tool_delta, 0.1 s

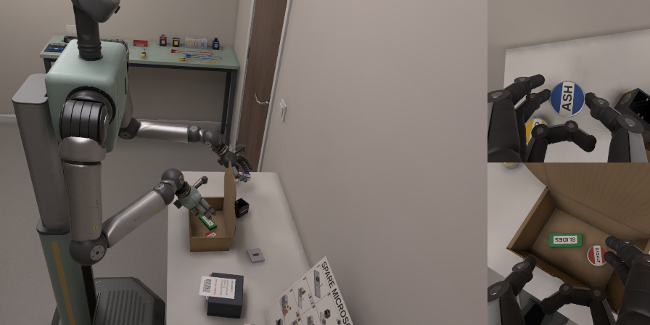R -45 1040 1136, 41 84 35, 66 -1 -76, 96, tips 0 -56 145, 23 58 146, 0 58 147, -23 -22 97. L 133 1059 1406, 70 71 -5, -11 4 -99, 45, tips 0 31 145, 23 -42 147, 0 -32 149, -23 22 97. Base. Camera 1158, 7 58 81, 99 -12 0

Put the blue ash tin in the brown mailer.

R503534467507509493499t500499500i500500500m500500500r500500500 L478509456493502507485t500491498i500500500m500512498r500500500 B500500500
